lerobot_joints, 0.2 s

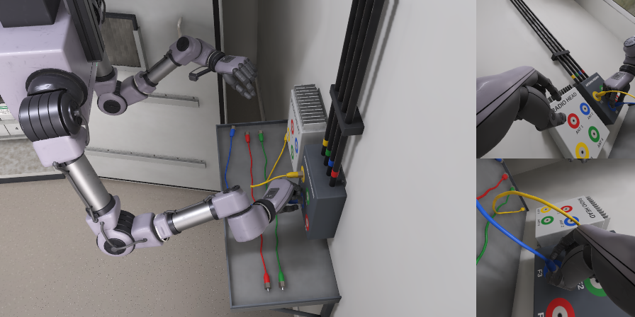R joints 8 18 103 65 -55 -86, 585 -231 136, 71 13 -69, 21 90 39, 13, tips 14 27 124, 22 66 125, 5 43 74, -11 40 66, -27 38 59. L joints -2 -6 130 60 -59 -49, 491 60 276, 58 -60 -55, -34 43 -83, 13, tips 15 -27 125, 22 -66 125, 5 -44 74, -11 -40 66, -27 -37 60. Torso joints 557. Base. Camera 379 -912 1211, 4 62 -79, 100 -9 -1
{"right_j1.pos": 8.3, "right_j2.pos": 17.6, "right_j3.pos": 103.2, "right_j4.pos": 65.3, "right_j5.pos": -54.8, "right_j6.pos": -85.8, "right_grip.pos": 13, "right_thumb_x.pos": 14.5, "right_thumb_y.pos": 26.7, "right_thumb_z.pos": 124.1, "right_index_x.pos": 22.1, "right_index_y.pos": 65.8, "right_index_z.pos": 125.3, "right_middle_x.pos": 5.0, "right_middle_y.pos": 43.2, "right_middle_z.pos": 73.5, "right_ring_x.pos": -11.3, "right_ring_y.pos": 39.9, "right_ring_z.pos": 65.6, "right_little_x.pos": -27.1, "right_little_y.pos": 37.7, "right_little_z.pos": 59.1, "left_j1.pos": -1.9, "left_j2.pos": -5.8, "left_j3.pos": 130.2, "left_j4.pos": 60.4, "left_j5.pos": -59.0, "left_j6.pos": -49.5, "left_grip.pos": 14, "left_thumb_x.pos": 15.2, "left_thumb_y.pos": -26.7, "left_thumb_z.pos": 124.7, "left_index_x.pos": 22.2, "left_index_y.pos": -66.0, "left_index_z.pos": 125.2, "left_middle_x.pos": 5.0, "left_middle_y.pos": -43.8, "left_middle_z.pos": 74.2, "left_ring_x.pos": -11.3, "left_ring_y.pos": -40.1, "left_ring_z.pos": 66.3, "left_little_x.pos": -27.0, "left_little_y.pos": -37.3, "left_little_z.pos": 59.7, "t1.pos": 557.3, "forward.pos": 0.0, "left.pos": 0.0, "turn_left.pos": 0.0}

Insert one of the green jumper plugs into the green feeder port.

{"right_j1.pos": 7.6, "right_j2.pos": 20.1, "right_j3.pos": 105.0, "right_j4.pos": 66.6, "right_j5.pos": -54.5, "right_j6.pos": -84.2, "right_grip.pos": 13, "right_thumb_x.pos": 14.1, "right_thumb_y.pos": 26.1, "right_thumb_z.pos": 124.1, "right_index_x.pos": 21.5, "right_index_y.pos": 65.4, "right_index_z.pos": 125.3, "right_middle_x.pos": 5.0, "right_middle_y.pos": 43.3, "right_middle_z.pos": 73.5, "right_ring_x.pos": -11.4, "right_ring_y.pos": 39.9, "right_ring_z.pos": 65.8, "right_little_x.pos": -27.4, "right_little_y.pos": 37.9, "right_little_z.pos": 58.9, "left_j1.pos": -2.0, "left_j2.pos": -6.0, "left_j3.pos": 130.2, "left_j4.pos": 60.3, "left_j5.pos": -59.1, "left_j6.pos": -49.6, "left_grip.pos": 14, "left_thumb_x.pos": 15.3, "left_thumb_y.pos": -26.8, "left_thumb_z.pos": 124.8, "left_index_x.pos": 21.9, "left_index_y.pos": -66.2, "left_index_z.pos": 125.2, "left_middle_x.pos": 5.0, "left_middle_y.pos": -44.1, "left_middle_z.pos": 74.0, "left_ring_x.pos": -11.3, "left_ring_y.pos": -40.1, "left_ring_z.pos": 66.4, "left_little_x.pos": -27.0, "left_little_y.pos": -37.3, "left_little_z.pos": 58.9, "t1.pos": 557.3, "forward.pos": 0.2, "left.pos": 0.0, "turn_left.pos": 0.0}
